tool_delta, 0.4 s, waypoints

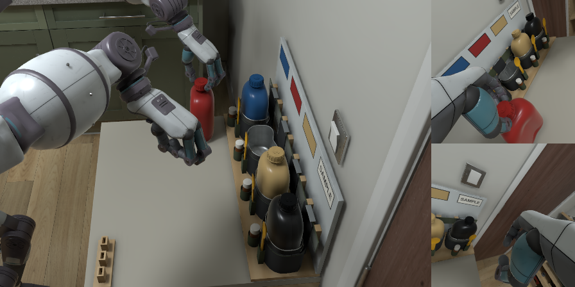R -57 737 693, 12 99 -9, 80 -15 -58, 11, tips 24 36 133, 26 80 136, 9 54 93. L -30 892 1169, 0 100 1, -89 0 46, 34, tips 21 -30 153, 34 -85 154, 9 -84 154. Base. Camera 1102, 1 70 71, 100 -1 0

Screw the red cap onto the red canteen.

R502501501500500500501t500500500i500500500m500500500 L498500509500502563485t504466489i498517495m499516494 B500500500
